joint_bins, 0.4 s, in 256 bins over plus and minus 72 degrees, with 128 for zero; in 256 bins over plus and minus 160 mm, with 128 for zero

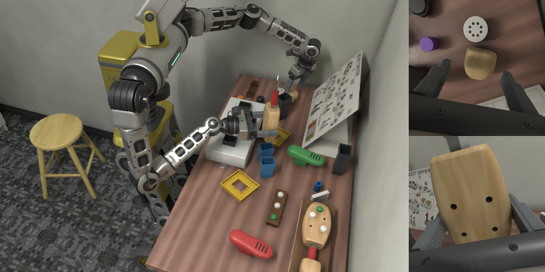R joints 4 12 -49 117 -52 -38 57, 447 19 205, 94 34 0, 34 -94 1, 83. L joints 85 45 -113 50 103 -79 -35, 501 432 82, -20 4 -98, 62 78 -9, 75. Torso joints 466. Base. Camera 479 -916 1037, -20 68 -70, 96 28 -1

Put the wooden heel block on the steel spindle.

128 128 128 128 128 128 128 169 120 125 130 122 128 133 125 174 128 128 128 128
